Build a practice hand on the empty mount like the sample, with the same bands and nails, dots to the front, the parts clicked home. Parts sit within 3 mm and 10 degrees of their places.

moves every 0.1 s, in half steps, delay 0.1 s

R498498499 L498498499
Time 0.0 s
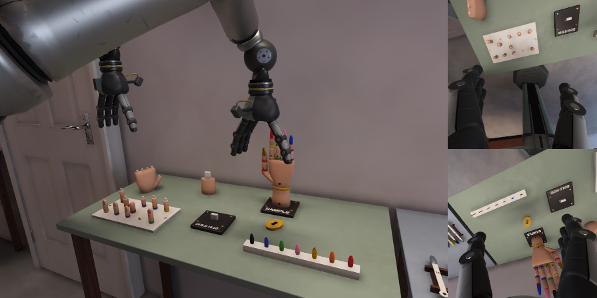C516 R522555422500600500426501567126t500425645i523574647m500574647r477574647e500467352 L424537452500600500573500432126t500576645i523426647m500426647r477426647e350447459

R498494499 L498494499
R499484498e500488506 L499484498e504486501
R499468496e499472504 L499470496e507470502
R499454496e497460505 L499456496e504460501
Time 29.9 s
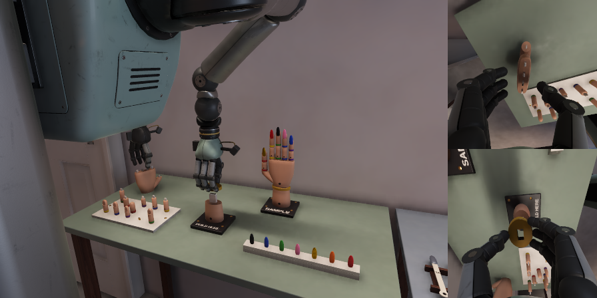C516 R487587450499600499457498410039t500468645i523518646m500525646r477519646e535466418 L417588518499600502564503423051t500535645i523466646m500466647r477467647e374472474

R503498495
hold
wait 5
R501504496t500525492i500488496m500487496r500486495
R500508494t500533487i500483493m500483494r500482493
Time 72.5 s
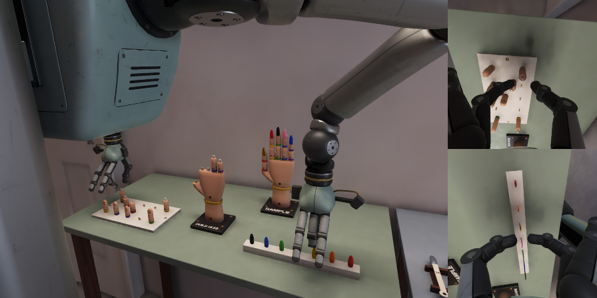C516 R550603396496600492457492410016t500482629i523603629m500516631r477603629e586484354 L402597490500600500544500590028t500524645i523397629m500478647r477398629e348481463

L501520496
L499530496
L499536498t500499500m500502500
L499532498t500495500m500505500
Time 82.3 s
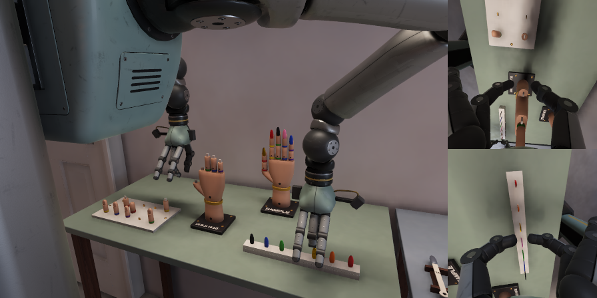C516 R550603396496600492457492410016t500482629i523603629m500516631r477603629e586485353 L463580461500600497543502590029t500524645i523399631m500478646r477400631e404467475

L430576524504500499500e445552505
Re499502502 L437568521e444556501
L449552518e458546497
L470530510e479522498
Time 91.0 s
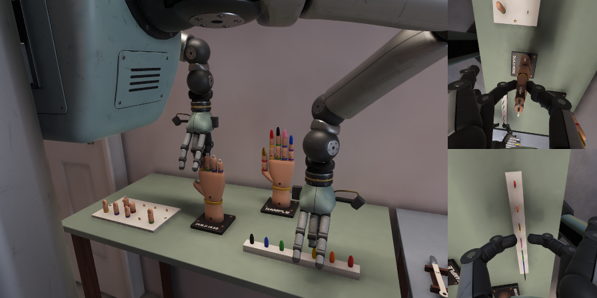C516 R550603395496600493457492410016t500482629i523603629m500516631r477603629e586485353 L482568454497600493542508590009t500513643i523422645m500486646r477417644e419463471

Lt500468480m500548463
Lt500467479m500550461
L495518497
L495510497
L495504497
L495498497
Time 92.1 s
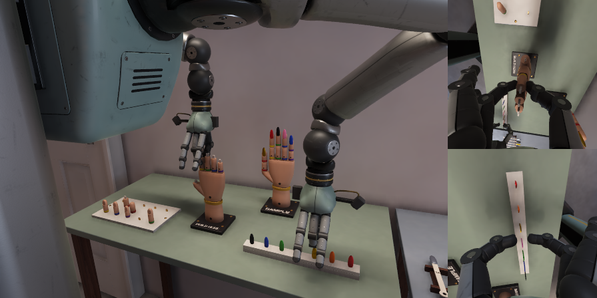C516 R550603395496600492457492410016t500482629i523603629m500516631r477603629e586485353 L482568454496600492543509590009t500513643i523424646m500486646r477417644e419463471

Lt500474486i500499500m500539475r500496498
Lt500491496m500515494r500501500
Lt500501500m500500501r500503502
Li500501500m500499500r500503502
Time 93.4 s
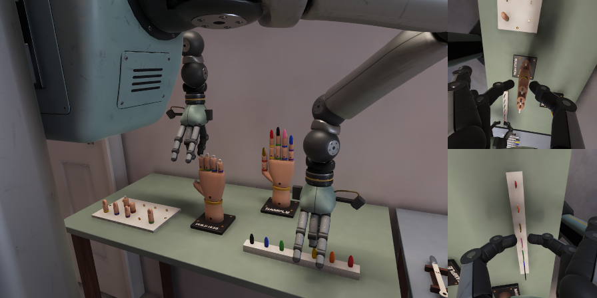C516 R550603395496600493457492410016t500482629i523603629m500516631r477603629e586485353 L476562456497600492539509592028t500522644i523410639m500478646r477412641e412459473

L421518524502466499500i500492493e424512509
L429524520502464499500
L431524521502462499500r500494495
L433524521504462499500r500494495
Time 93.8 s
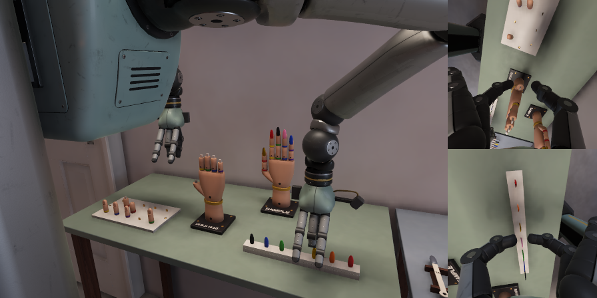C516 R550603396496600492457492410016t500482629i523603629m500516631r477603629e586485353 L457566463500600493511507599030t500525645i523401633m500477646r477404635e389462475

L433528521504462501500i500498498r500494495
L433530519502462501500
L435530520502464501500i500498498
L437532520502464501500e449516489
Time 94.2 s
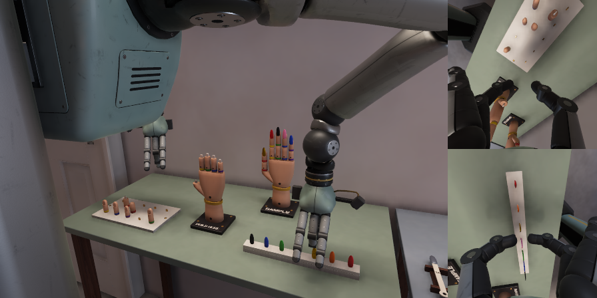C516 R550603395496600492457492410016t500482629i523603629m500516631r477603629e586485353 L443573468501600495482505598030t500525645i523403634m500477646r477398630e375467474

L434534518502462501500r500499499
L436534518504462501500
L436536518504464501500
L439538519502464501500
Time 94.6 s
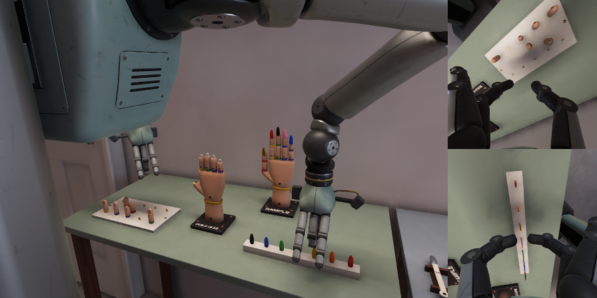C516 R550603395496600492457492410016t500482629i523603629m500516631r477603629e586485353 L429581473501600498455502589030t500525645i523405635m500477646r477398630e363472470

L439540519502464501500
L435546520502466501500
L433552521502470501500e456536477
L448550514502480499500
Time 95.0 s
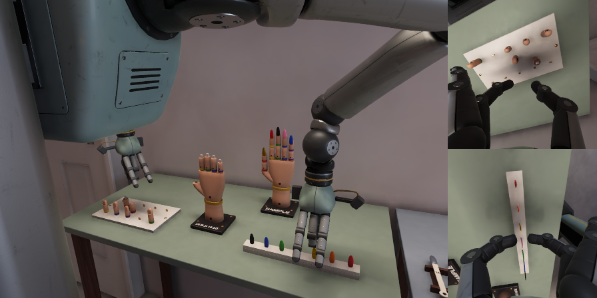C516 R550603396496600492457492410016t500482629i523603629m500516631r477603629e586485353 L415591478500600499433501574030t500525645i523405635m500477646r477399630e353478466

L463544510
L483524505
hold
hold
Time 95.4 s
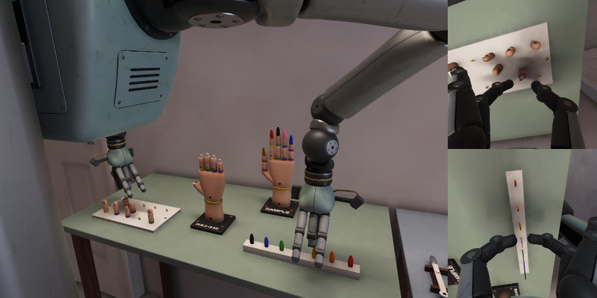C516 R550603396496600492457492410016t500482629i523603629m500516631r477603629e586485353 L408598480501600500429501570030t500525645i523405635m500477646r477399630e350482464

hold
hold
hold
hold
L502498499
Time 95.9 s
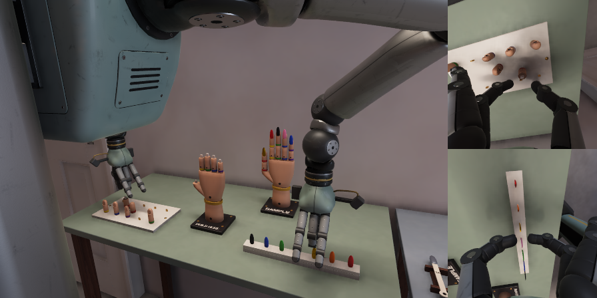C516 R550603396496600492457492410016t500482629i523603629m500516631r477603629e586485353 L408598480501600500429500570030t500525645i523405635m500477646r477399630e350482464

hold
L501498498
hold
hold
hold
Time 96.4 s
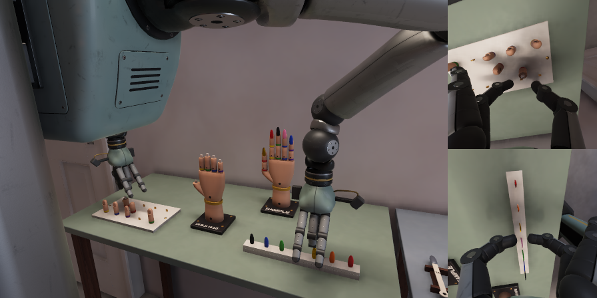C516 R550603396496600492457492410016t500482629i523603629m500516631r477603629e586485353 L409598480501600500429500570030t500525645i523405635m500477646r477399630e351482464

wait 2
L499500498500482500500
L499500498500462500500
L498498499500444500500
L500498500500428500500
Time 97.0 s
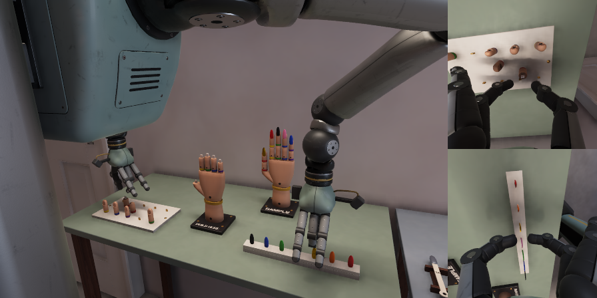C516 R550603396496600492457492410016t500482629i523603629m500516631r477603629e586485353 L409598480501600500413501550030t500525645i523405635m500477646r477399630e350483464

L500498500500422500500
L499498498500422500500e502502501
L499498498500422500500
L499498498500420500500
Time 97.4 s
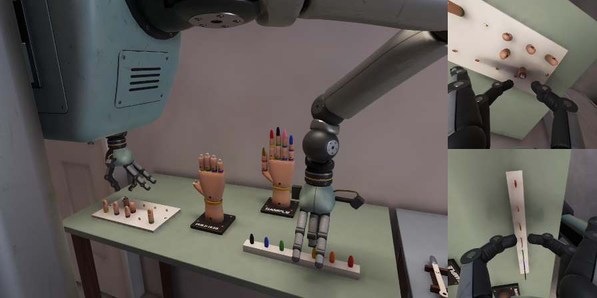C516 R550603396496600492457492410016t500482629i523603629m500516631r477603629e586485353 L409598480500600500400500500030t500525645i523405635m500477646r477399630e350484464

L498500499500420500500
L498500499500424500500
L499498498500438500500
L499498498500456500500
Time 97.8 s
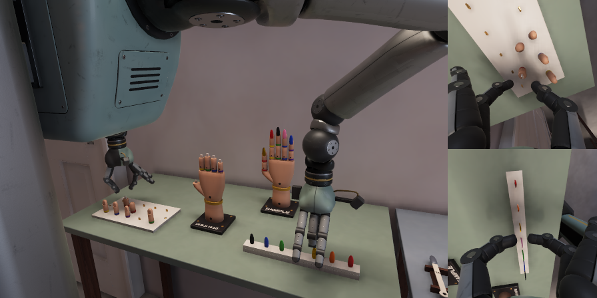C516 R550603396496600492457492410016t500482629i523603629m500516631r477603629e586485353 L409598480501600500417500445030t500525645i523405635m500477646r477399630e349486463

L500498500500476500500
hold
hold
hold
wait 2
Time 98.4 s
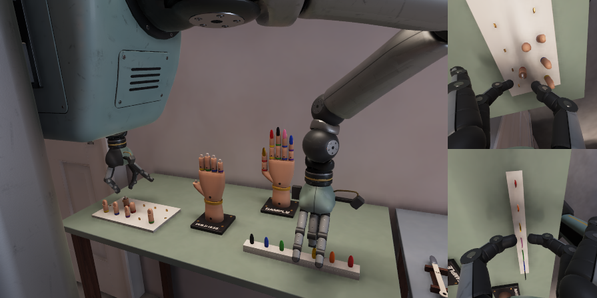C516 R550603396496600492457492410016t500482629i523603629m500516631r477603629e586485353 L409598480501600500426500433030t500525645i523405635m500477646r477399630e348487462

hold
L499510498
L499524498500498500500e512506507
L499536498e517514508
L499544498t500498500i500493494m500501501e516520506
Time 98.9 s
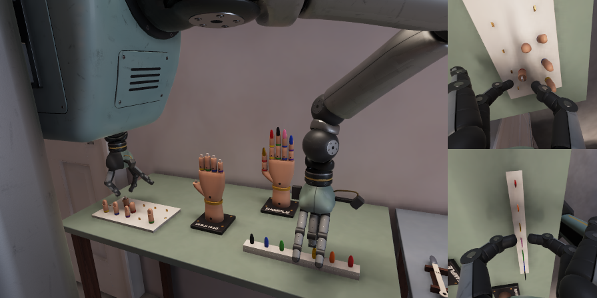C516 R550603395496600492457492410016t500482629i523603629m500516631r477603629e586485353 L409602480500600499426500432030t500524645i523405635m500477646r477399630e349487463

L499540498t500495500m500504501e514520505
L499528498502500499500t500495500e511516503
L499512498t500495500m500506500e507508502
L499502498t500495500m500506500e505500503
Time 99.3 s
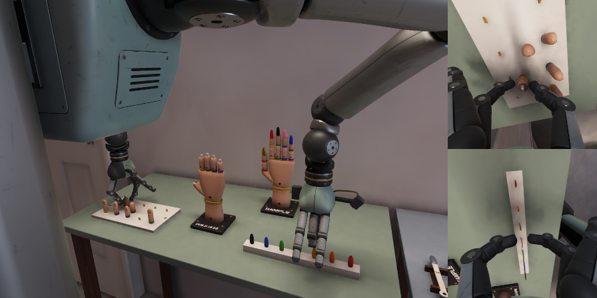C516 R550603396496600492457492410016t500482629i523603629m500516631r477603629e586485353 L409610480500600500427500432022t500520645i523400632m500481647r477399630e352492464

Lt500495500m500506500
Lt500495500m500506500
Lt500493497m500512495r500499499
Lt500480490i500501500m500532482r500502501
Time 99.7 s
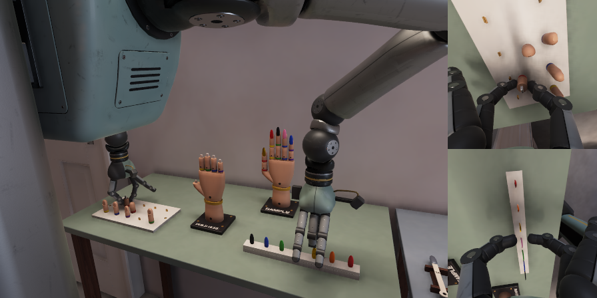C516 R550603396496600492457492410016t500482629i523603629m500516631r477603629e586485353 L409610480501600500427501432015t500517646i523400632m500484648r477399630e352491464

Lt500468480i500503503m500547465r500505504
Lt500465477i500506504m500549459r500506505
Lt500465478i500505504m500550459r500505504
Lt500466479i500506504r500504503
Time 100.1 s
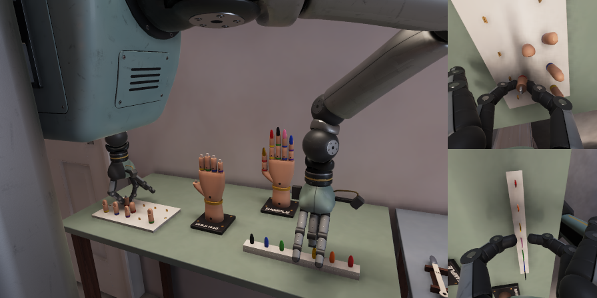C516 R550603396496600492457492410016t500482629i523603629m500516631r477603629e586485353 L409610480501600500427500432011t500514644i523406636m500486646r477406637e352491464

L499496498t500467479i500507504
L499484498i500505503r500503502
L503468497i500506504
L518454491500508500500i500507504
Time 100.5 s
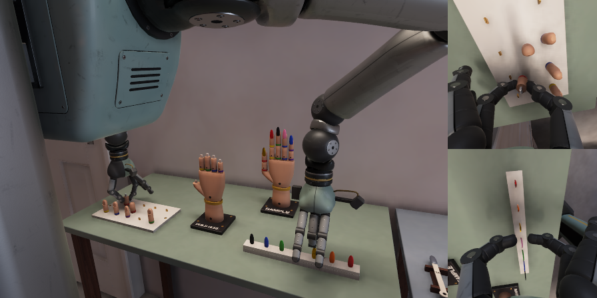C516 R550603396496600492457492410016t500482629i523603629m500516631r477603629e586485353 L409608480500600500427500432011t500514644i523412640m500486646r477410640e352491464

L537446485500520500500i500505503r500501501
L551450482500546500500
L555458481500570500500
L555462481500580500500e544478525
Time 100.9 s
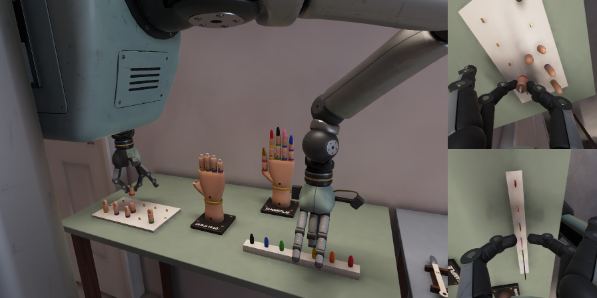C516 R550603395496600492457492410016t500482629i523603629m500516631r477603629e586485353 L418597477501600500412501453011t500514644i523418644m500486646r477412641e354487465

L553466481500582500500e546476525
L549468482500582500500e545482521
L549470480499582498500e545480519
L551472482498582499500
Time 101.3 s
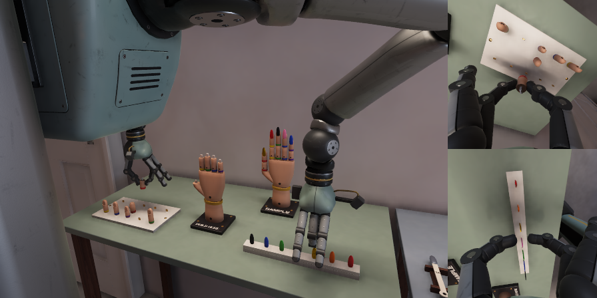C516 R550603396496600492457492410016t500482629i523603629m500516631r477603629e586485353 L429590473501600500401501513011t500514644i523418644m500486646r477413641e363482470

L553470481498582501500
L553470481499582498500
L551474482499582498500
L551474482500582500500e560478513
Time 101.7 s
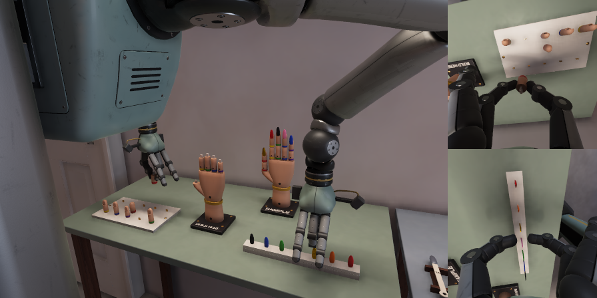C516 R550603396496600492457492410016t500482629i523603629m500516631r477603629e586485353 L441584469501600499428502569011t500514644i523418644m500486646r477413641e373478474

L551474482500580500500e560474513
L550474480498580499500e558476507
Re500498506 L553474481498582499500e562478506
L553474481500582500500e565478503
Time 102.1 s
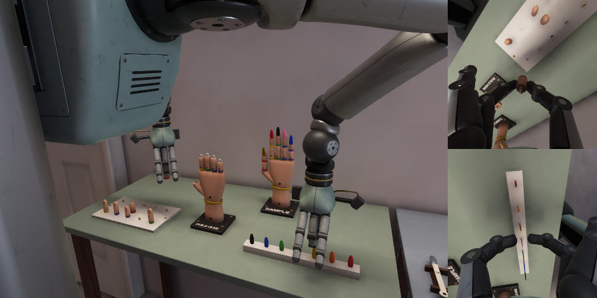C516 R550604395496600492457492410016t500482629i523603629m500516631r477603629e586486353 L452579465500600497482503598011t500514644i523418644m500486646r477413641e386473476

L553474481499582498500e566476498
L552480479498582499500e565476496
L557476480500578500500
L561478479500562500500
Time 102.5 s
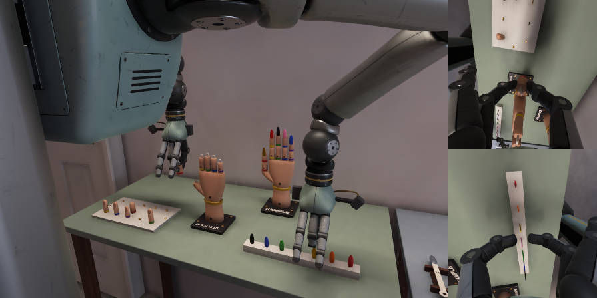C516 R550603396496600493457492410016t500482629i523603629m500516631r477603629e586485353 L465573461499600497543503590011t500514644i523418644m500486646r477413641e400468476

L558484478500544500500
L541498484499522498500
L520512490499508498500
L503512495
